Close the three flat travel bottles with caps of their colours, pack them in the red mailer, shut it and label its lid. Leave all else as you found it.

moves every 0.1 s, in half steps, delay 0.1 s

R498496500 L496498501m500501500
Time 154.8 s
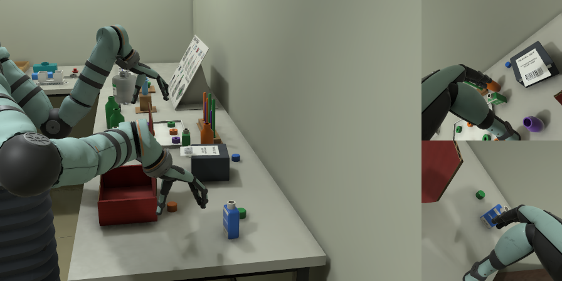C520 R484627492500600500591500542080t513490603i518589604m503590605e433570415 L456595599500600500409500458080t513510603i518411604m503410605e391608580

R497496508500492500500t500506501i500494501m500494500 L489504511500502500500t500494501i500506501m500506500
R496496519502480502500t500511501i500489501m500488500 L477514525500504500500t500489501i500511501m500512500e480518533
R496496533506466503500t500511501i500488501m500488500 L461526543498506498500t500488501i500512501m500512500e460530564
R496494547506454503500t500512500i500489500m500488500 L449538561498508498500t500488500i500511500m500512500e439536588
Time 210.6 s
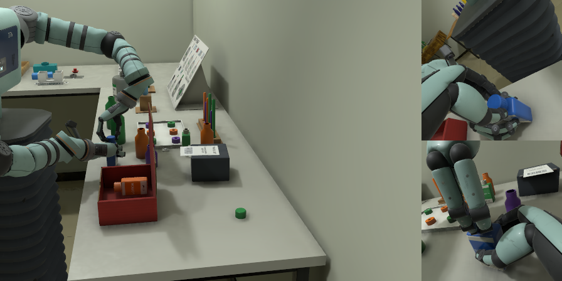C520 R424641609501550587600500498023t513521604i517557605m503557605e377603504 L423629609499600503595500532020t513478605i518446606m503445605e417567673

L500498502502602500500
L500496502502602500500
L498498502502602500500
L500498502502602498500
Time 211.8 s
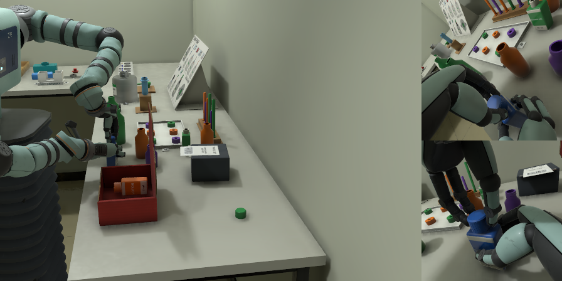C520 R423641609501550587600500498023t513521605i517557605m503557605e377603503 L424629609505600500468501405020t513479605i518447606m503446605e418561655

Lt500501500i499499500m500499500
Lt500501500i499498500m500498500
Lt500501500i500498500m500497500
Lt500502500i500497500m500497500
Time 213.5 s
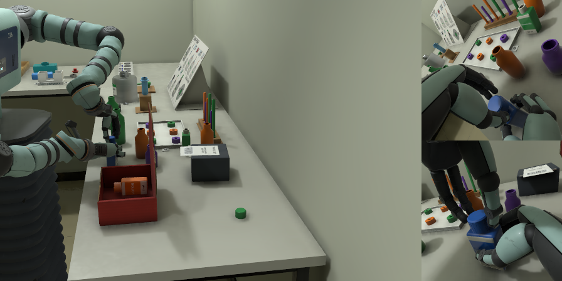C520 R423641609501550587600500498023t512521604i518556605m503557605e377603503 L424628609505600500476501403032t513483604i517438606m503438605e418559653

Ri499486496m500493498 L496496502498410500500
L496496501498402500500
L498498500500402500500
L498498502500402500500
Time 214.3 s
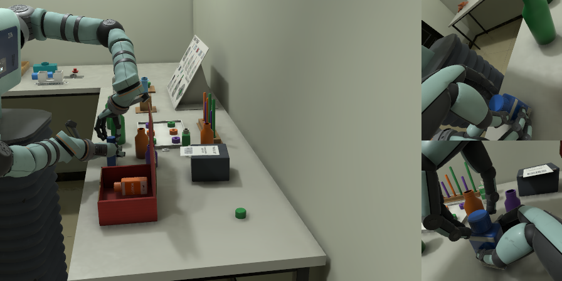C520 R424641609501550587600500498022t512522604i518556605m503557605e377603503 L423628609501600504595500469032t513483604i517438606m503438605e419555658

L496498502498402500500
L498498502498402500500
L498498502498402500500
L498498502498402498500
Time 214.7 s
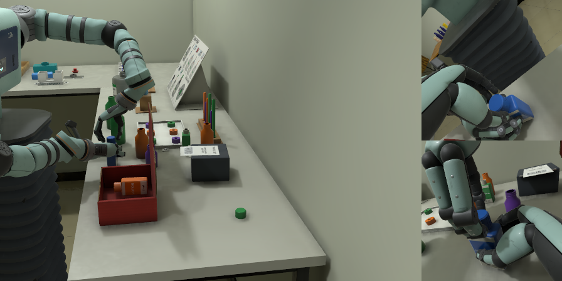C520 R424641609501550587600500498022t512522604i518556605m503557605e377603503 L423628609498600504590500544032t513483604i517438606m503438605e418558675

L498498502500404498500
L498498502498402500500
L496498502498406498500e485464556
L496496501498424498500
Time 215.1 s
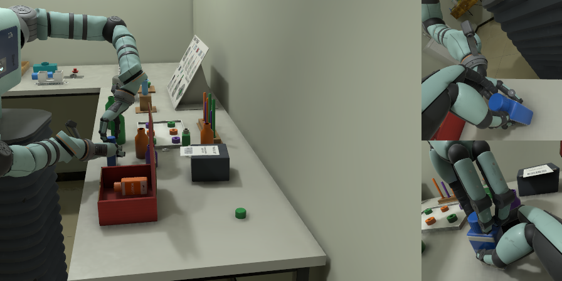C520 R424641609501550587600500498022t512522604i518556605m503557605e377603503 L423628609497600502536499593032t513483604i517438606m503438605e415553691

L498496500498440498500
L498498498498446498500e507424473
L494498499498452500500e510408448
L492496499498460502500e499480496
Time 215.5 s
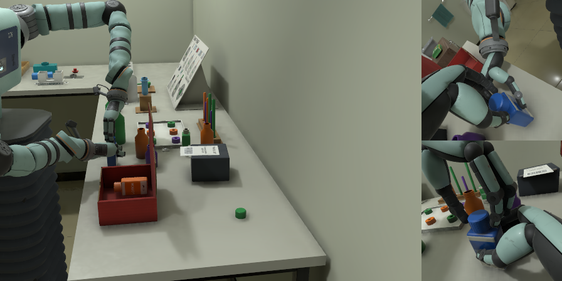C520 R424641609501550587600500498022t512522604i518556605m503557605e377603503 L424629609498600500498500600032t513483604i517438606m503438605e415542689

R498498500t502520494 L494496499498464502500e488560550
L502498502500464500500
L502498504500464498500
L500496500500464498500
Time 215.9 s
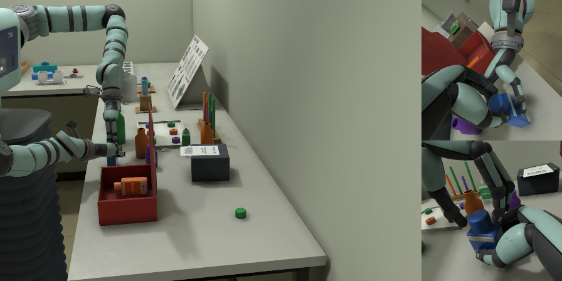C520 R424641609501550587600500498022t512522604i518556605m503557605e377603503 L423628609497600498467501594032t513483604i517438606m503438605e413549696

L498498498500450500500
L498498498500424500500
L500498500498406498500
L500498500498400498500
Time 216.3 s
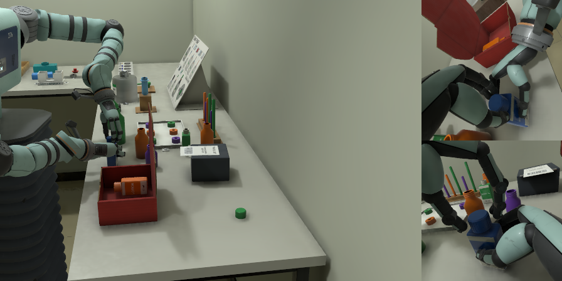C520 R423641609501550587600500498022t512522604i518556605m503557605e377603503 L424628609498600497423501564032t513483604i517438606m503438605e411564697

L498498500500412498500t500495500i500507499m500505500
L496498501500432498500
L496498499500458500500t500495500i500507500m500505500e508518465
L498498498502482500500t500501500i500505500m500505500
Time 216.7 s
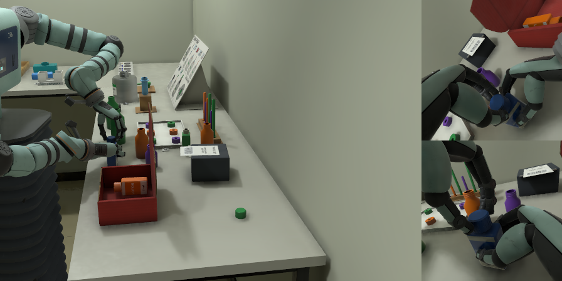C520 R424641609501550587600500498022t512522604i518556606m503557605e377603503 L424628609501600495401502517024t512480605i517444605m503443605e412573688

Li500499500m500505500
Lm500505500
L496500501500512500500m500505500
L496498501500532500500t501494499i500504499m500501499
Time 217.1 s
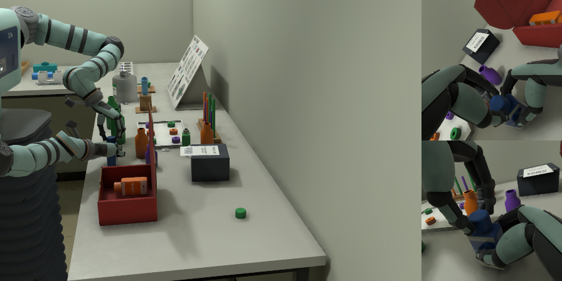C520 R423641609501550587600500498022t512521604i518556605m503557605e377603503 L424628608501600496401502516024t512482605i517444605m503447606e412573687

L496498501500556502500t501489498i500508499m500502499
L496500502500580502500e490454552
L496500502500596500500t500489497i500507498m501504498
L496500501500600500500t500488497i500509497m501505498
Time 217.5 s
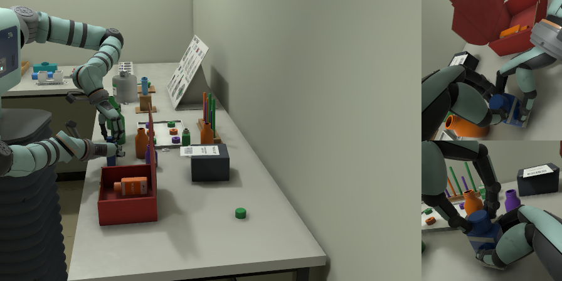C520 R423641609501550587600500498022t512521604i518556605m503557605e377603503 L423629609499600497427501569020t513479604i518446606m503447605e410564697

L498498500500588502500t500486496i499510496m501506497
L498496500500566502500t500484496i499511497e518424480
L498498500498552502500t501482495i499512496m500507497
L496498501500548502500t500487497i500508498m500505499
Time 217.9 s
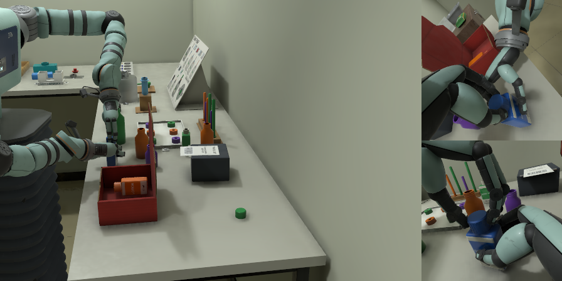C520 R423641609501550587600500498022t512521604i518556605m503557605e377603503 L423629608497600498474501597019t513479604i518446605m503447605e413548695

L498496502502544500500e517432445
L502498500500542498500m501505498
L500498498500544498500i499509497m501506498
L496496502500548500500t501485496i499511497
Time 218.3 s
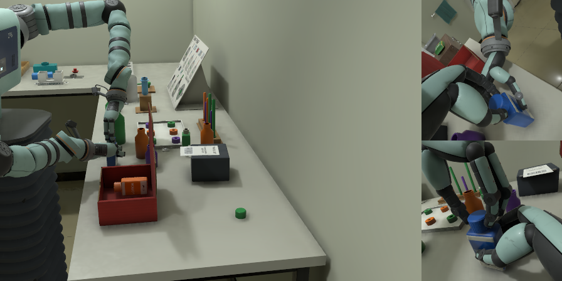C520 R424641609501550587600500498022t513521604i518556606m503556605e377603503 L423629608497600500507500600020t513479604i518446605m504447605e415544690

L495498505500548502500t501482495i499512496m500507497
L496498502500564502500t501481494
L496498501502586500500t501483495
L496498499500598500500t501481494i499513495
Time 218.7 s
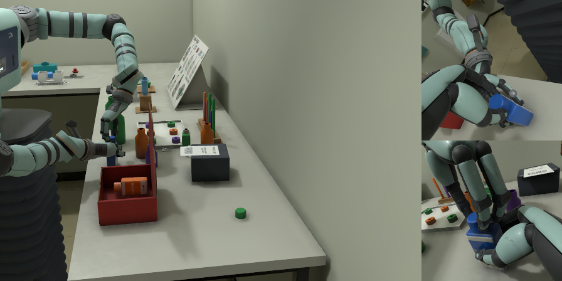C520 R424641609501550587600500498022t513521605i518556606m503556605e377603503 L423629609497600502555500584019t513479604i518446605m503447605e415557688

L498498500500600500500e518518421
L498498502502600500500
L496496502502600498500
L496496502502598498500
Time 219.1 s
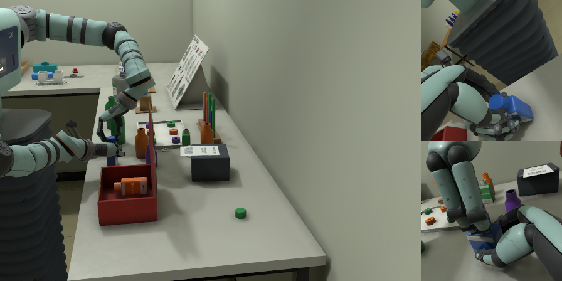C520 R424641609501550587600500498022t513521605i518556606m503556605e377603504 L423629609498600503595501531019t513479604i518447605m503447605e418559675

L498498502504598498500e503492417
L501498504504600498500
L501496504502600498500
L499496504502600498500t501483495i499511496m501506498
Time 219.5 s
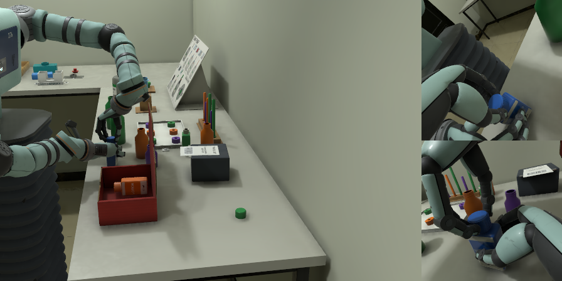C520 R424641609501550587600500498022t513521605i518556606m503557605e377603504 L423629609501600503585500448019t513479604i518447605m503447605e419559656

L498498502502598498500t500487497i499508498m501505499e495490460
L500498502502598498500
L500496502502598498500i499509497m500505498
L500498502502598500500
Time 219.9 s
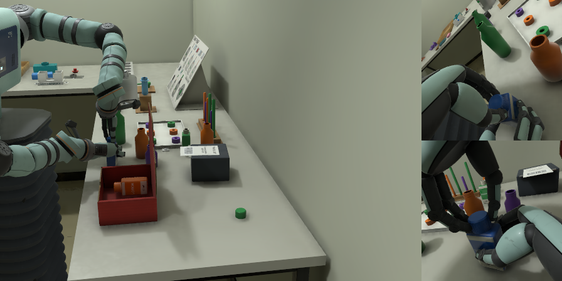C520 R424641609501550587600500498022t513521605i517556606m503556605e377603504 L423629609504600502525501403020t513479605i517446605m504447605e418558651

L500498502500596500500
L498498502500580498500
L498498502500558498500t497486496i500511497e502506518
L498498500500534500500t495484495i500512496
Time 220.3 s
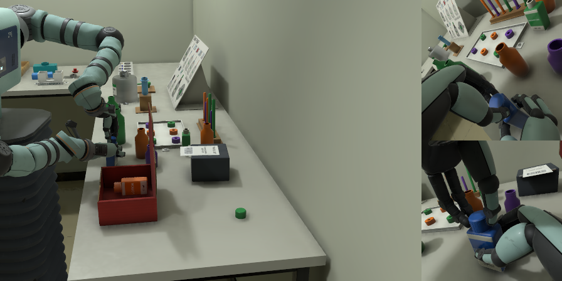C520 R424641609502550587600500498022t514521605i517556606m503556605e377603503 L424629609505600499465501406019t517479605i517445605m503449605e418561655

Lt495482494i500514495
L500498502500502500500t494482494m501505498
L498498502
Lt496485496i500512496m501504499
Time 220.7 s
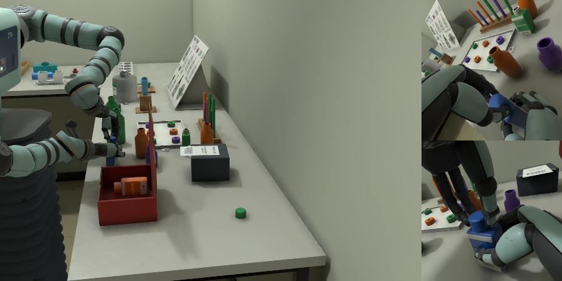C520 R424641609502550587600500498022t514521605i517556606m503556605e377603503 L424629609505600499460501408018t517478604i517446605m503448605e418561655

Lt497494499i500505499m500502500
Lt500501500i500499500m500499500
Rt498521493i500485495m500495498 Li500499500
Lt500501500i500498500m500498500
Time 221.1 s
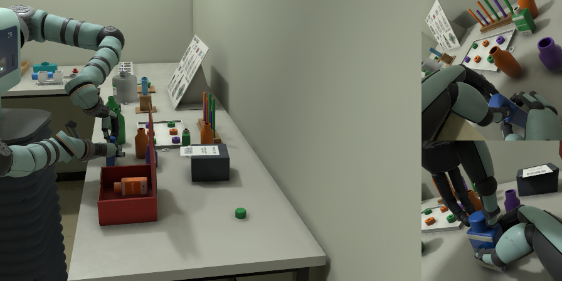C520 R423641609502550587600500498022t514521605i517556606m503556605e377603503 L424629609505600499460501408021t517480605i517444605m503447605e418561655

Lt499502500i500498500m500497500
Lt499504500i500495500m500495500
Lt497508500i500493500m500489500
Lt497505500m500491500
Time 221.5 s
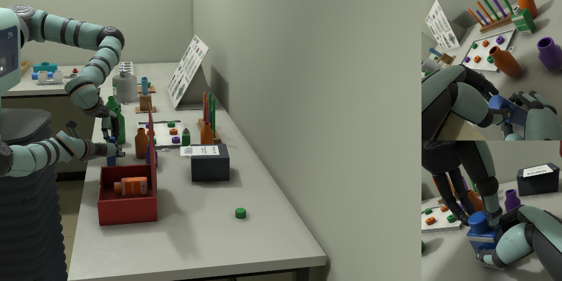C520 R423641609501550587600500498022t512521604i518556605m503557605e377603503 L424629609505600499460501408031t516484605i517439605m503441605e418561655

Lt497502500i501497500m500495500
hold
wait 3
Rt502521494i499486495 L500496502
L498476502
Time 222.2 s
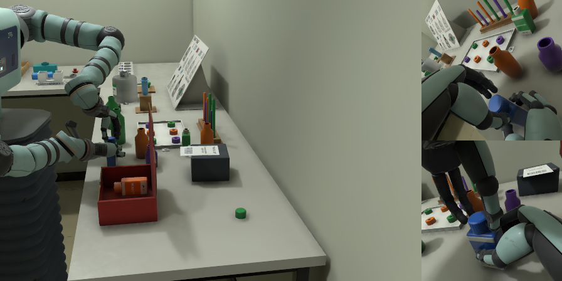C520 R423641609501550587600500498022t512521604i518556605m503557605e377603503 L424629609505600499460501408037t513486605i518436605m503436605e418561656

L498452500
R498492500 L498436500
R498484500 L498428500
R498470502 L500426502
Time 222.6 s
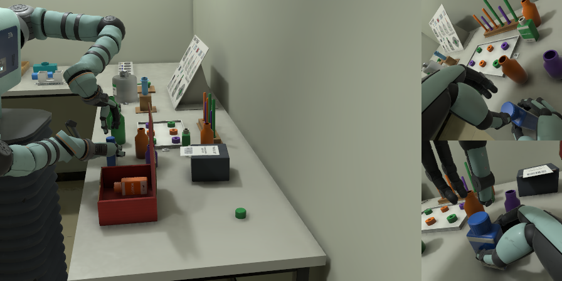C520 R424640609501550587600500498022t512521605i518556605m503557605e377603503 L424618609505600499460501408037t513486605i518436605m503436605e419552655

R498456502498498498500 L503428506
R499432504490488499500 L522434517
R501406504480476499500 L544440529
R501390504471470498500e604352491 L561444539
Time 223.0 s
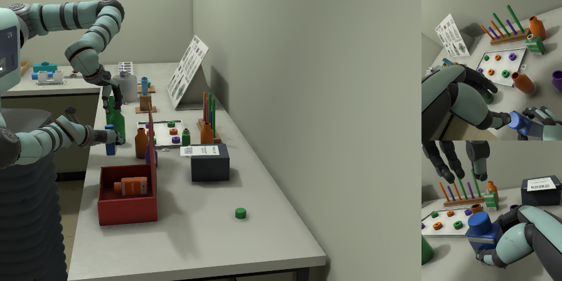C520 R423625609494557582600499507022t511521605i518556605m503557605e389589500 L429602612505600499460501408037t513486605i518436605m503436605e419537661

R499382506469466496500e597322502 L568448546
R499378506467464492500 L571450549
R497374504466462490500 L571448547
R496374502468460488500 L571448547
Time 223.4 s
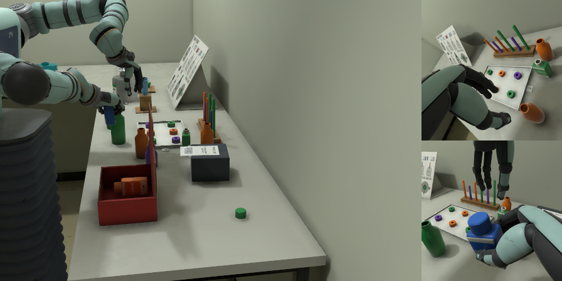C520 R423600609479575562594499533022t511521605i518556605m503557605e405549502 L446591622504600499460501408037t513486605i518436605m503436605e418534671

R498378498466458484500 L570448545e498512533
R505408475463456481500 L562456540e499514524
R517446447464452474500 L549468534
R525486430470454474500e466458484 L529480519
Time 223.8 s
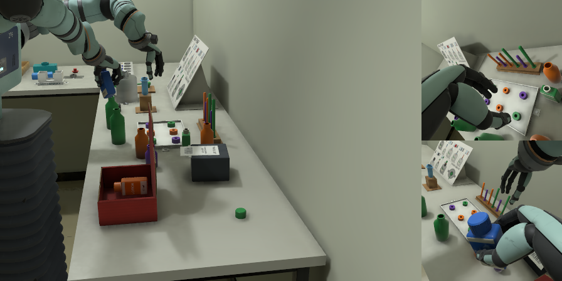C520 R425582602476592532577499563022t511521605i518556605m503557605e399511508 L460582631504600499460500408037t513486605i518436605m503436605e418535677

R526526420475460475500e485526460 L511494505
R527548412477464475500e488546453 L502502498
R527554412479464475500t504521493e486550453 L498504496
R525552414482464472500e480544456 L496502501
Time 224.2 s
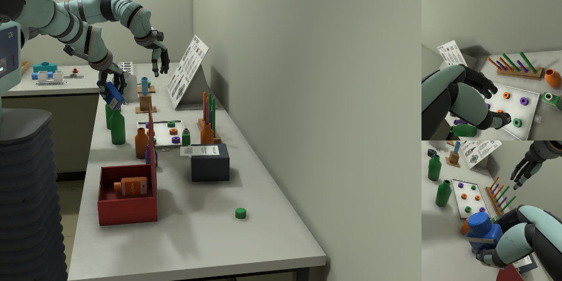C520 R431591582488599510556498583022t512521605i518556605m503557605e395519498 L461582632504600499460501408037t513486605i518436605m503436605e418536678

R524552416484464472500e476542457 L496502502
R522554417484466472500 L496502502
R523554414486466470500 L496502502
R525554414490466467500 L498504500
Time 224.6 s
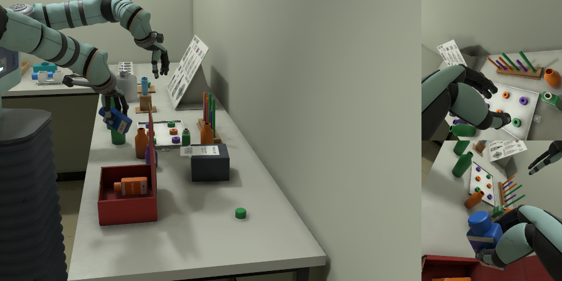C520 R438604563509600499532498595022t513521604i518556605m503557605e388529488 L461583632505600499460501408037t513486605i518436605m503436605e418537678

R523554414492464469500 L498504500
R523554412494464469500 L498502502
R525554412496466466500 L498502502
R523554414496466466500 L496502502
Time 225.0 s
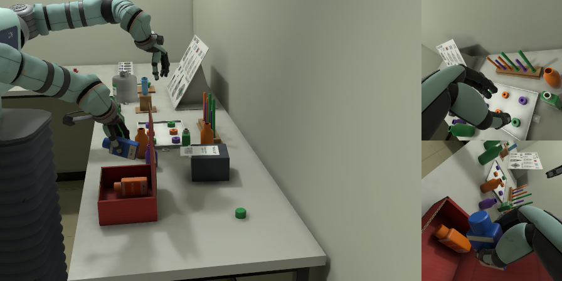C520 R445617543533594501505497600022t513521604i518556605m503557605e380542480 L461584632505600499460501408037t513486605i518436605m503436605e418538678

R522552417498466468500 L496502502
R522540439501474476500 L498502502
R524524467500486486500 L498500502
R517510488499494492500
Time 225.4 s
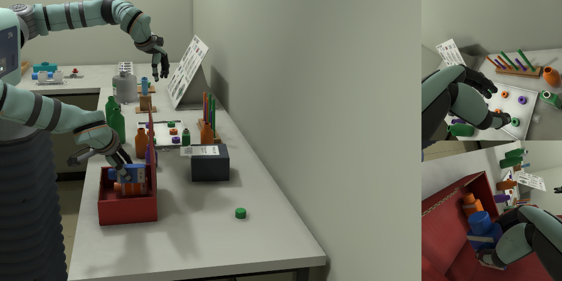C520 R451626529548587509486497599022t513521604i518556605m503557605e376554478 L461585631505600499460501408037t513486605i518436605m503436605e418539678

hold
hold
R496496502
Rt501521494
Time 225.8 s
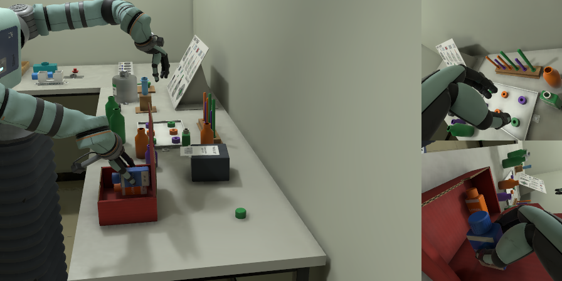C520 R452626529549587509485498599022t513521604i518556605m503557605e376554478 L461585632505600499460501408037t513486605i518436605m503436605e418538678

R498514502
R497538504
R497552504e507548509
R497558504
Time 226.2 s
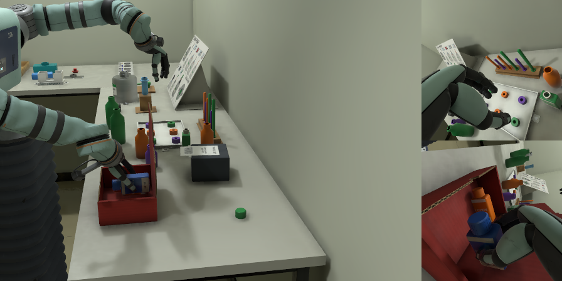C520 R452634529549587509485498599022t512521605i518556605m503557605e377560479 L461585632505600499460501408037t513486605i518436605m503436605e418539678

R496550502
R498534502e501538510
R498524502e499532508
R496522502t502519494i500487496m501495499
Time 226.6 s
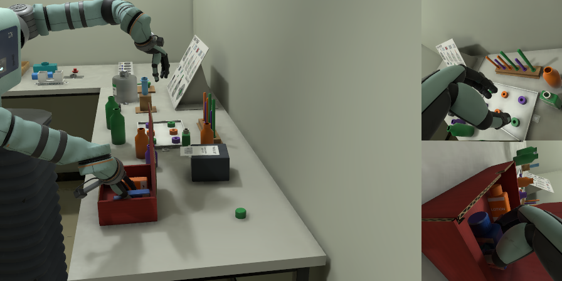C520 R452643529549587509485498599022t512521605i518556605m503557605e377567480 L461585632505600499460501408037t513486605i518436605m503436605e418538678

R498514502t501509498i500494498m500498499
Rt500499500i499500500m499500500
Rt500499500i499501500m500501500
Rt500498500i500502500m500502500
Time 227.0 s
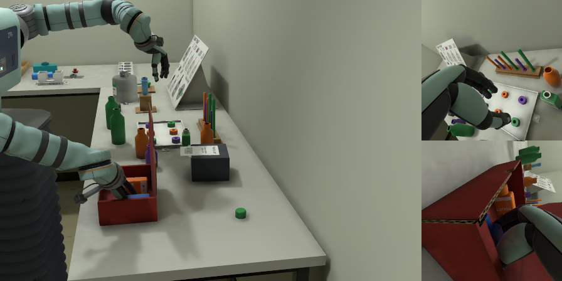C520 R451646529549587509485498599026t511519605i517557605m503558605e377570481 L461585632505600499460501408037t513486605i518436605m503436605e418539678

Rt500498500i500502500m500502500
Rt500496500i500504500m500504500
Rm500503500
Rt501498500
